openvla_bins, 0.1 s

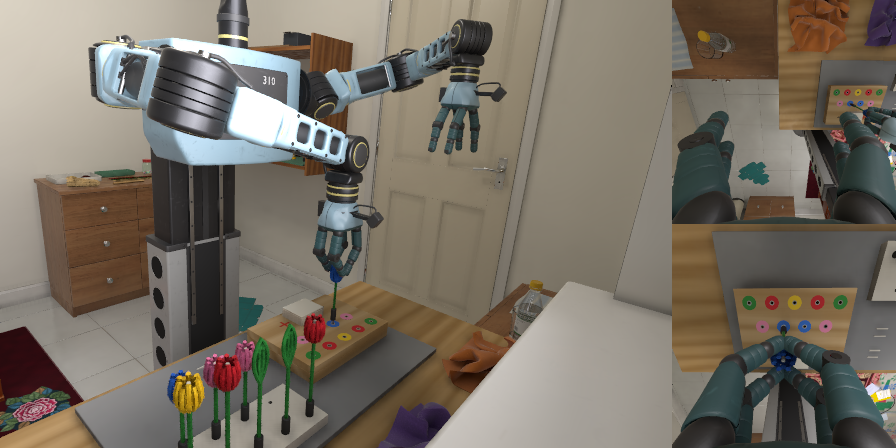R 2 83 801, -7 96 27, -64 17 -75, 0, tips 19 -5 130, 19 5 130, -19 5 131, -19 -6 131. L 261 -171 906, -7 96 27, -65 16 -74, 112, tips 19 66 131, 19 -66 131, -19 -66 131, -19 66 131. Base. Camera 465, 7 -96 -27

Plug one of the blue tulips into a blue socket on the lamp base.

128 128 128 128 128 128 0 128 128 128 128 128 128 128 128 128 128 128 128 128 128 128 128 128 128 255 128 128 128 128 128 128 128 128 128 128 128 128 128 128 128
